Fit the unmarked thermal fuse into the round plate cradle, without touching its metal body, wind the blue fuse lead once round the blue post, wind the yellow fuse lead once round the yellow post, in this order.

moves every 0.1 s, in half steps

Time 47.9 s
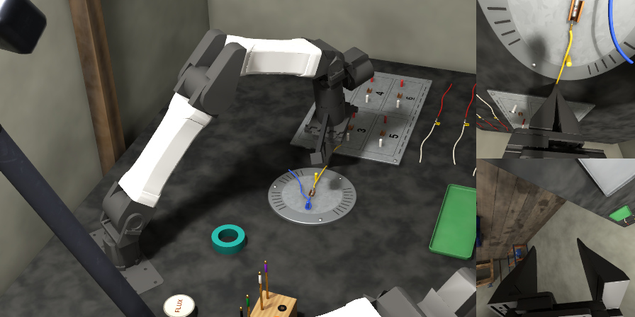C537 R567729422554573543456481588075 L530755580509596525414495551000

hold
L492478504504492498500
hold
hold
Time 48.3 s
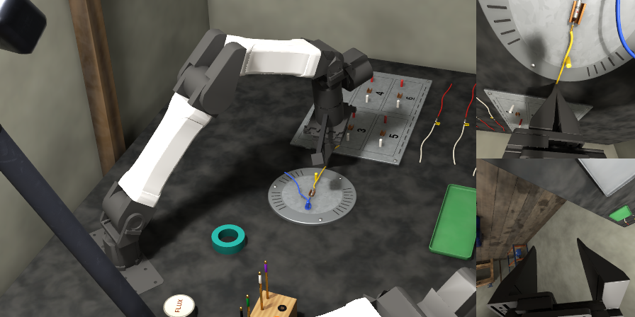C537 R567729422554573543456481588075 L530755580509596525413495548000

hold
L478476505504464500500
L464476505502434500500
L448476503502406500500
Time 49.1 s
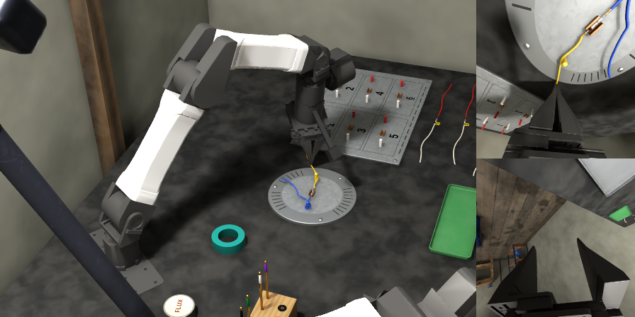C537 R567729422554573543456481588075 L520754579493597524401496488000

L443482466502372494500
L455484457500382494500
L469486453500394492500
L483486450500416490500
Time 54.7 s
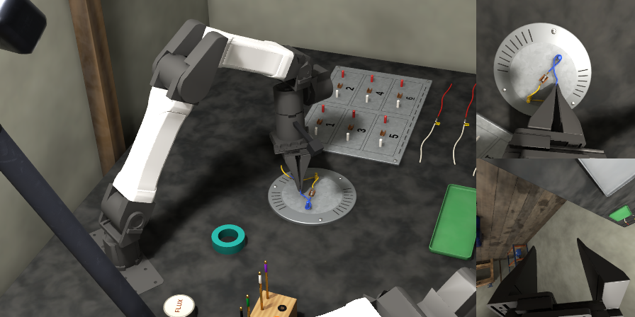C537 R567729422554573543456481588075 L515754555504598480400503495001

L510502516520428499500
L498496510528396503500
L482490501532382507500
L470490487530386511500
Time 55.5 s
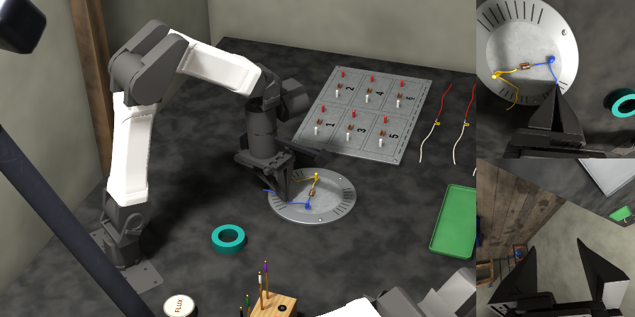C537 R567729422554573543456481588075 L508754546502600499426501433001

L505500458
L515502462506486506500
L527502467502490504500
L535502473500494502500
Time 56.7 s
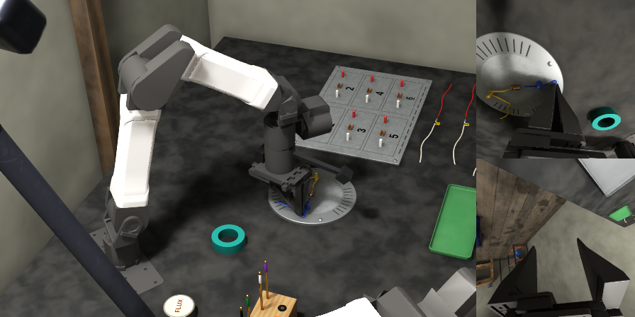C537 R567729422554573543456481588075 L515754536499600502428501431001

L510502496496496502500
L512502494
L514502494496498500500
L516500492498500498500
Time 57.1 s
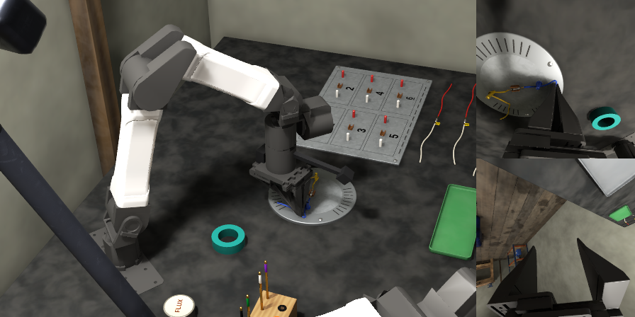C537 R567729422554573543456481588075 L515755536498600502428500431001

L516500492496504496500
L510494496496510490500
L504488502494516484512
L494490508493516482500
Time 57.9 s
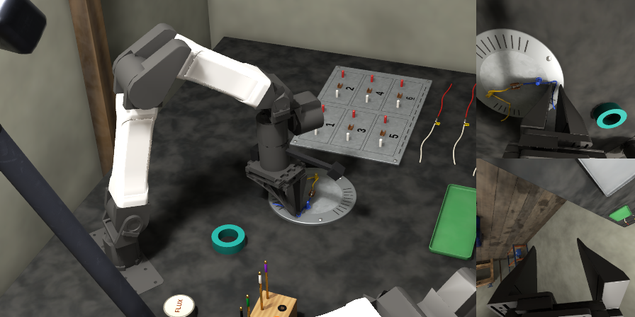C537 R567729422554573543456481588075 L513754538504600498424501435013

L496464492496508498500
L504448494500528492500
L516432498505556480500
L512434506511592468500
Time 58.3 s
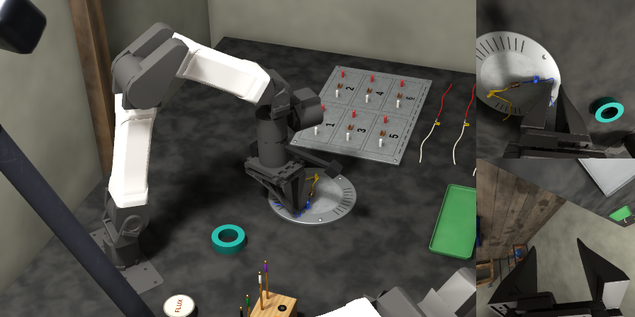C537 R567729422554573543456481588075 L512751537503600497419501441013

L502444514519624461503
L497454536527646461500
L502462558537658463500
L504470572543666467500
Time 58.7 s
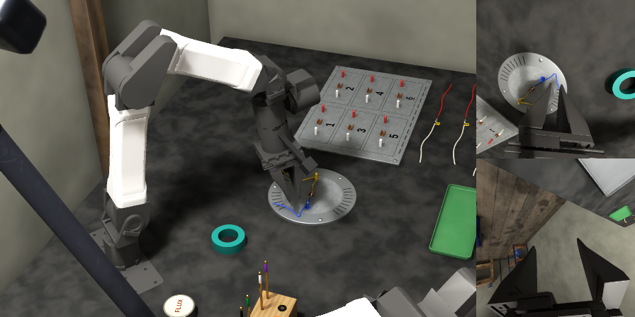C537 R567729422554573543456481588075 L511746540516599499402516490016

L508474582545670471500
L506484584547672481500
L500496582548672491503
L494506576544672501500
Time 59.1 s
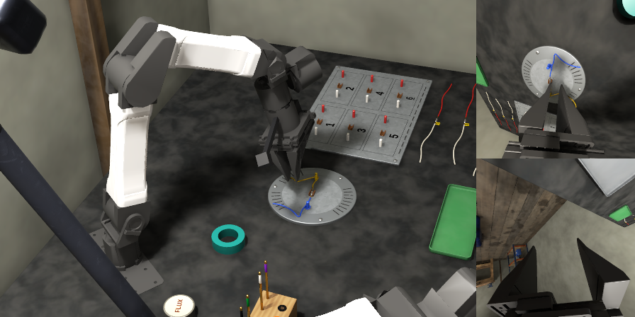C537 R567729422554573543456481588075 L512741551528596503424521561020

L490508570540674507500
L492508566536674513500
L494510564532674515500
L500516560525674517500
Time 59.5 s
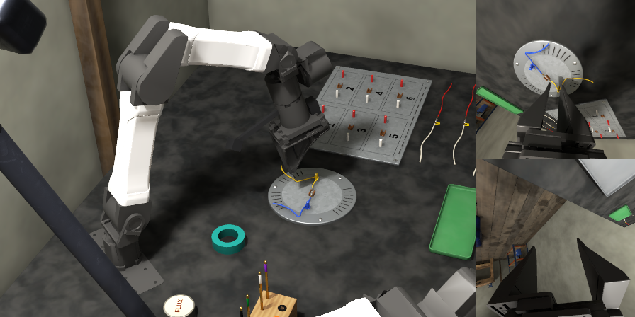C537 R567729422554573543456481588075 L512742560526596501486503599019

L504522554519672517500
L509526546510660516500
L511530536504642512500
L503536520498614512500
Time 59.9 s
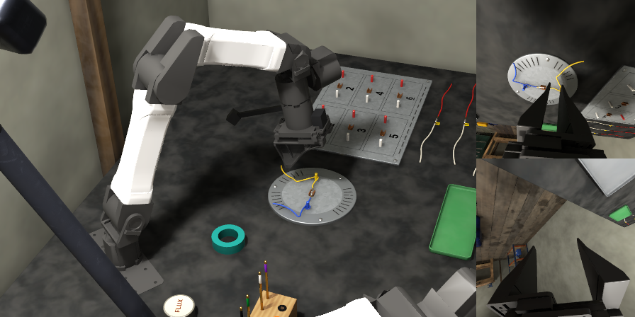C537 R567729422554573543456481588075 L513745567517598494554496584019

L494538508494584510500
L490532500492556508500
hold
L492518496
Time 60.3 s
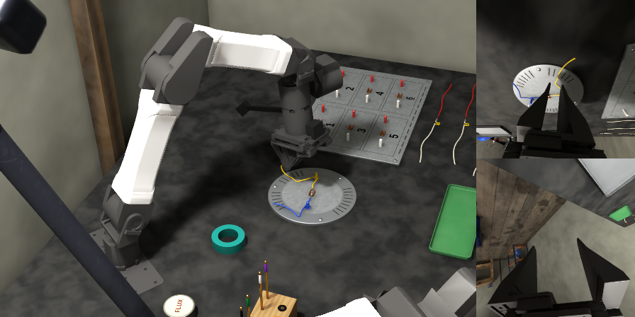C537 R567729422554573543456481588075 L513748568510599489579499561019

hold
L494518498494506504497
L494528508494512498500
L497540518494518492500
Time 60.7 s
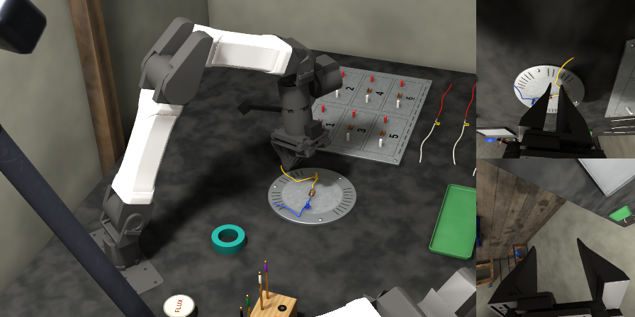C537 R567729422554573543456481588075 L513748569510599488581498558016

L497548518494518492500
L496552512494514494500
L502544502
L506538496
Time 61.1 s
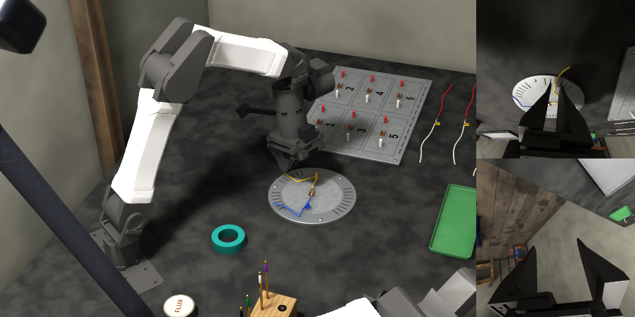C537 R567729422554573543456481588075 L512753571512598486585497553016

L502534494496504500500
L500534492
L498532492
hold
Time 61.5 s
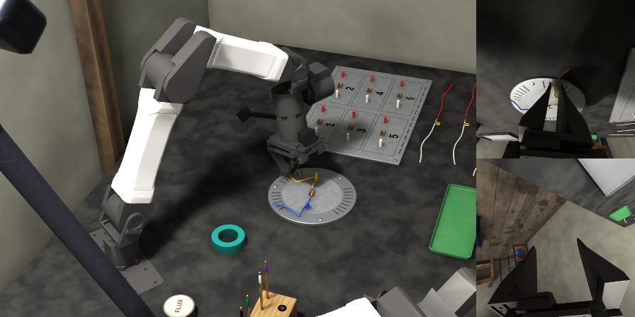C537 R567729422554573543456481588075 L512755571513598486585496552016

hold
L498522496496502502495
hold
L500522496496502502497
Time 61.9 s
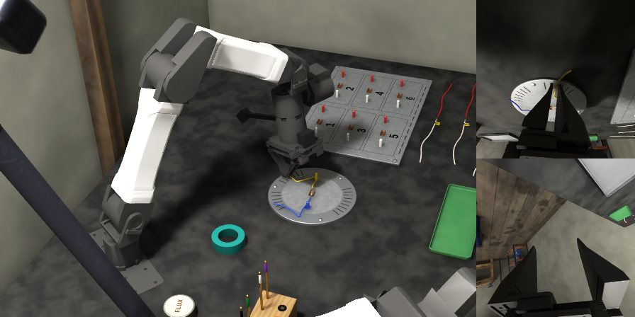C537 R567729422554573543456481588075 L512755571512598486585497552011

hold
L500522496496502502497
hold
hold
hold
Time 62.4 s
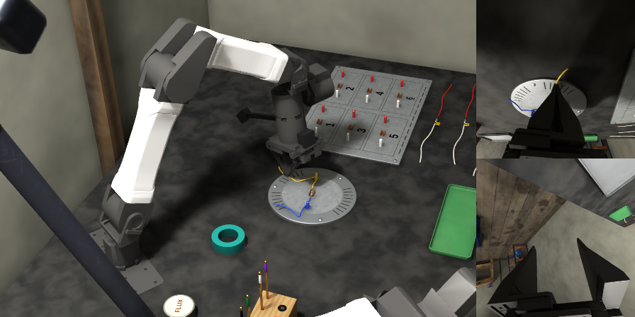C537 R567729422554573543456481588075 L512755571512598486585497552001

L496496502502490500497
L492474506506474502500
L484472498512448508500
L478476487518422515500
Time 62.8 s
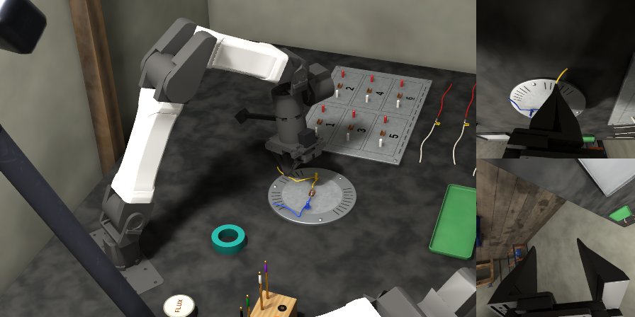C537 R567729422554573543456481588075 L511755571512598487581498558000

L473482473521404525500
L473488459519390531500
L473492453515380536500
L477492453513372538500
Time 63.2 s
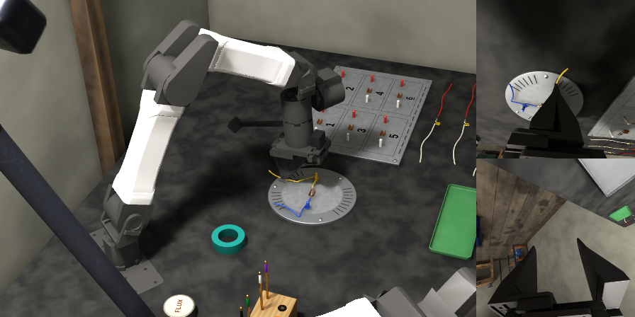C537 R567729422554573543456481588075 L510753566505600498552500586000

L487498454509370538500
L495502452505370536500
L509504452501370530500
L519502453499370522500
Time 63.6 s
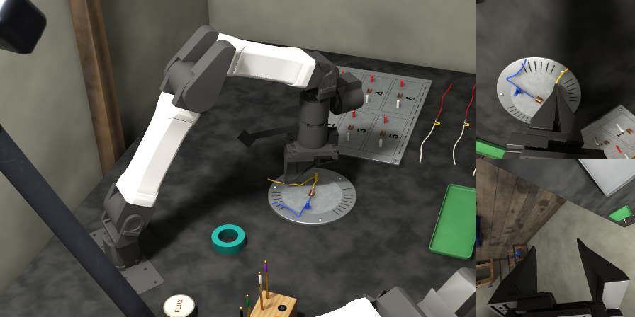C537 R567729422554573543456481588075 L511752561492600499498501600000

L523502461496376516500
L523502467496384510500
L519502475496404508500
L514502486496424506500
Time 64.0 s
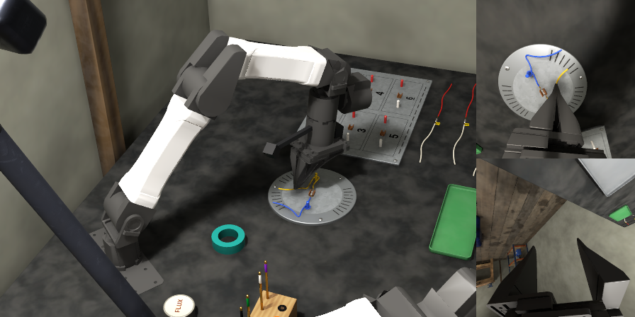C537 R567729422554573543456481588075 L514752556489599493450500586000

L510504492496448504500
L508506496
hold
hold
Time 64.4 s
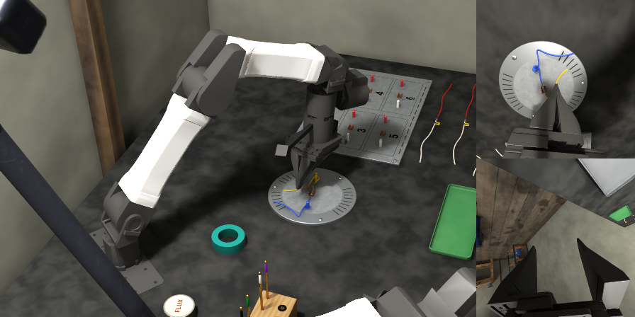C537 R567729422554573543456481588075 L514751555489599491434500575000

hold
L522500493502458496500
L542494487506424490500
L556490484506394488500
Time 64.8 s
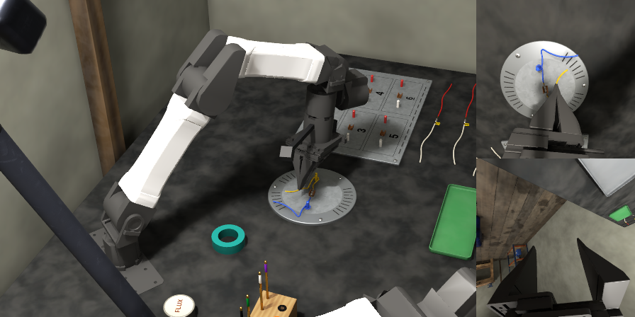C537 R567729422554573543456481588075 L516752555490599490427499568000

L566488486506376488500
L572484496506366486500
L578482506506362486500
L576484516506362486500
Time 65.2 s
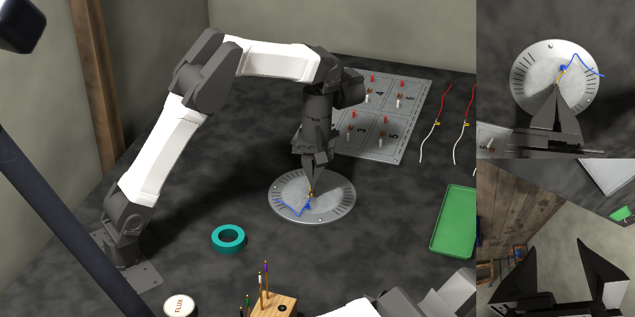C537 R567729422554573543456481588075 L522752552497599490402499521000

L573490524506362488500
L561494528508368492500
L549496531512376498500
L541502533512392502500
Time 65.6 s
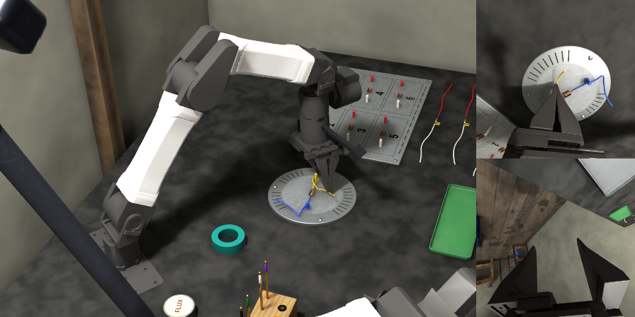C537 R567729422554573543456481588075 L529753554503600492406500465000

L535506537512412504500
L525506545510434506500
L516506554508456506500
L510502564506474504500
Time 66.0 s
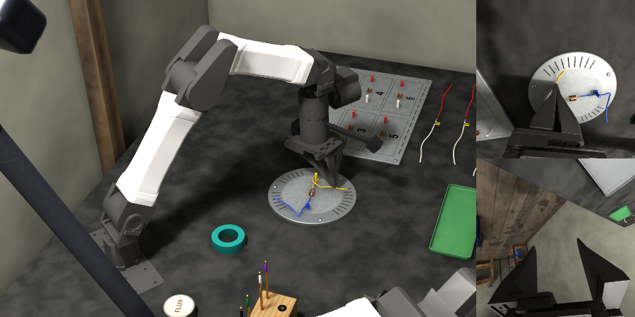C537 R567729422554573543456481588075 L533754558503600497424500436000

L502504570504488502500
L484502568504492502500
L468498561504496502500
L461496549504498500500
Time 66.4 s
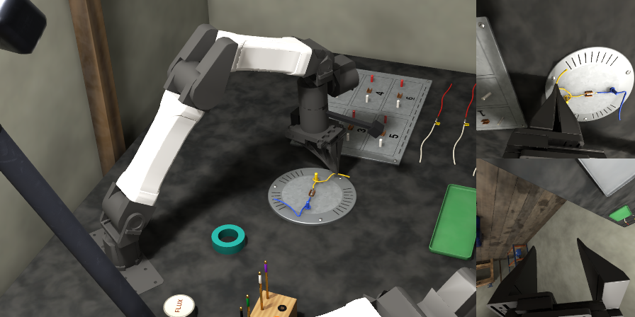C537 R567729422554573543456481588075 L533753567504600500428503431000

L461496539
L461498527
L464496515502502500500
L476490509
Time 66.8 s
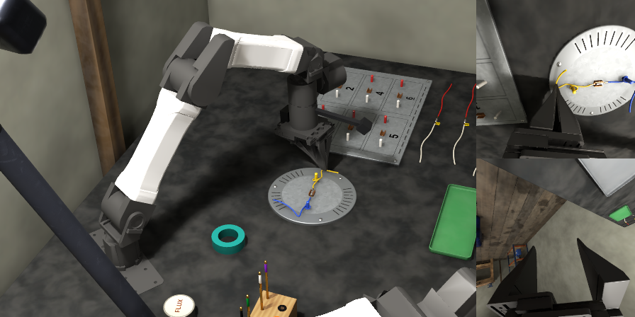C537 R567729422554573543456481588075 L528755572503600499429501430000

hold
L494482504
hold
L494486504504500496500
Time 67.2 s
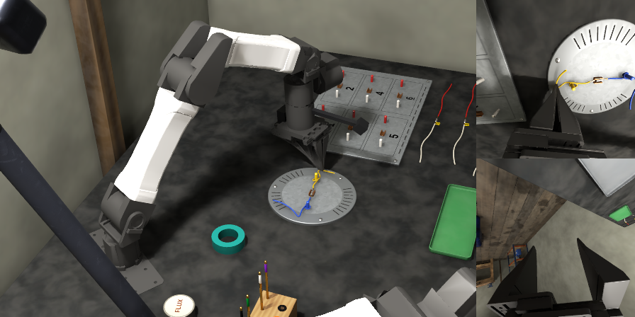C537 R567729422554573543456481588075 L527754572503600499429501430000

L492484508506496496500
L492482512506492496500
L490480512506490496500
L490480512506490498500
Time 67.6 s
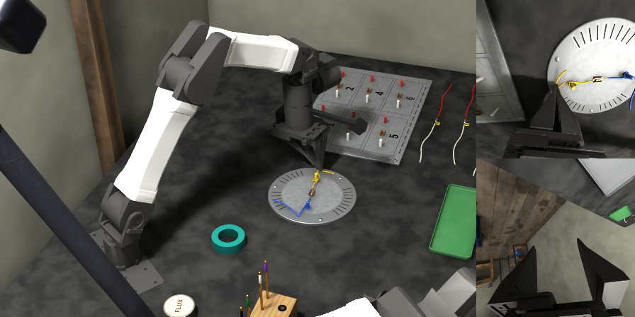C537 R567729422554573543456481588075 L526754572504600499429502429000

L486482508
L486486504504496502500
L490496500504502510500
L498506498504510514513
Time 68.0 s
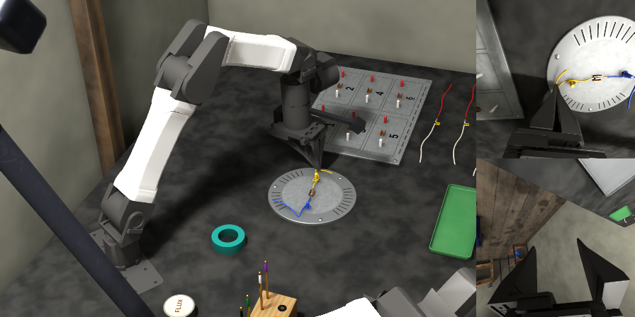C537 R567729422554573543456481588075 L525754572503600500430502428000

L512506496506514516500
L526506499506516514500
L524506495506514512500
L510500494502510510500
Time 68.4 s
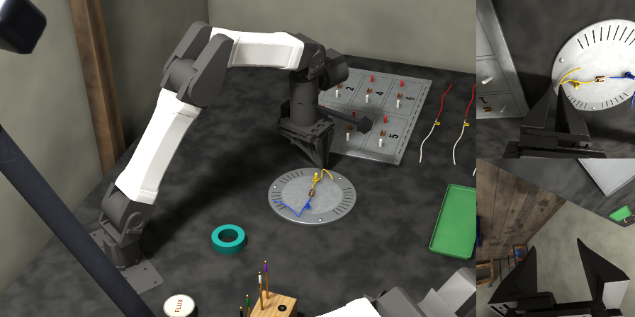C537 R567729422554573543456481588075 L529753572500600504427502432013

L492486492
L484472496
L492458500502502502500
L500446506506502498500
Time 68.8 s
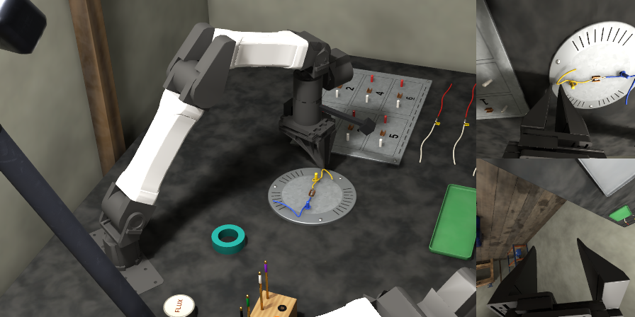C537 R567729422554573543456481588075 L528751571497600503426500433013

L506448508
L506456508
hold
L500472504504502496500
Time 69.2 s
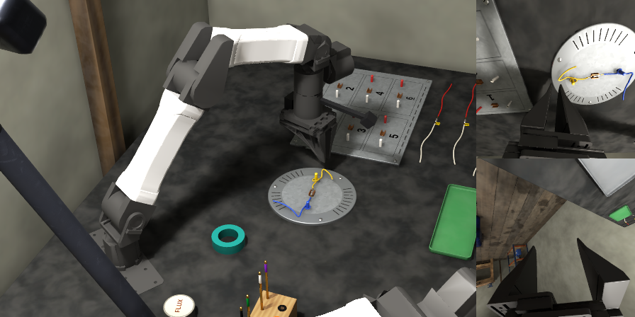C537 R567729422554573543456481588075 L529748572498600504426501433013

hold
hold
L502480494504500492496
L500482484504498488500
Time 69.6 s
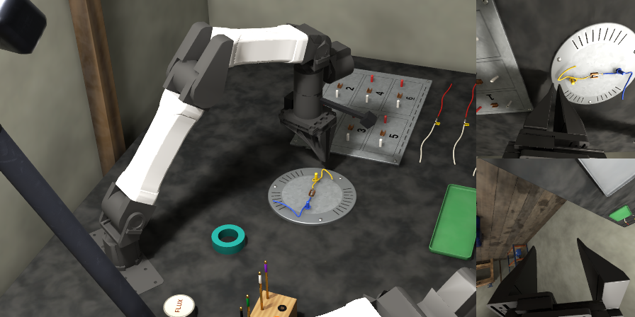C537 R567729422554573543456481588075 L529748572498600504426501433008

L491482470504498486497
L483480460504498486500
L477488453502498486500
L475500451502500490500
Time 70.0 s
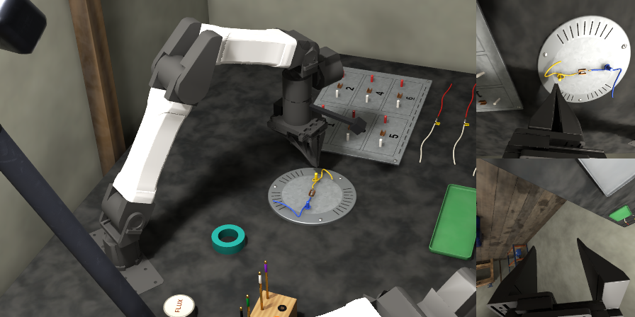C537 R567729422554573543456481588075 L523748566499600504426502432000

L481520461498500494500
L491534476498500496500
L502538488498498498500
L506536492498498498500
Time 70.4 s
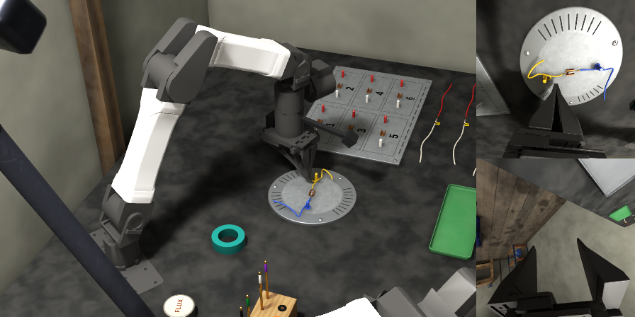C537 R567729422554573543456481588075 L520753562498600502426500433000

L506532492
L502530490
L500528490
L502522490
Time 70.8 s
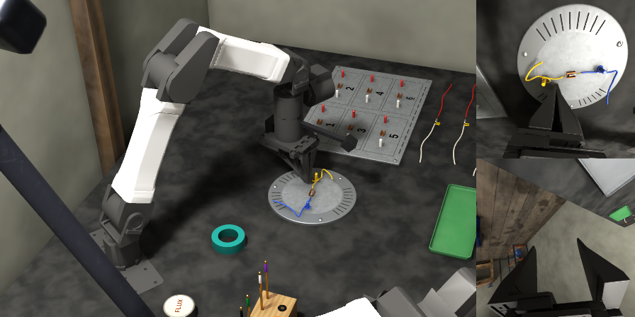C537 R567729422554573543456481588075 L519755561499600503426501432000

hold
hold
L510510490496498502500
L514510486494498502500
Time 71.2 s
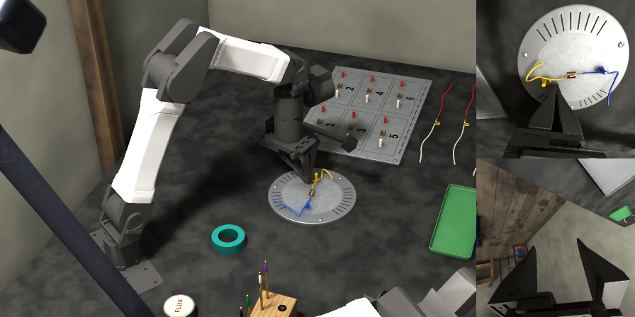C537 R567729422554573543456481588075 L520755561499600503426501432000

L518508485
L522506485
L522504487
L520504487496500500500
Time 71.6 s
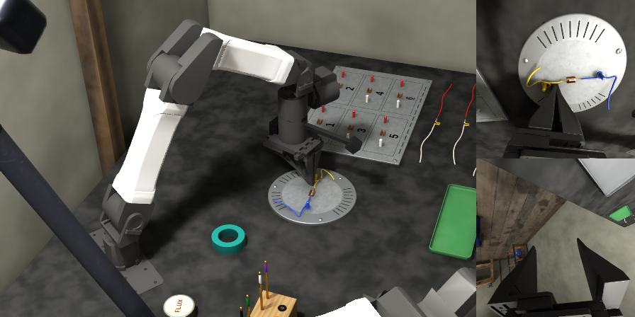C537 R567729422554573543456481588075 L522755560499600502426501432000

hold
L512504490
hold
hold
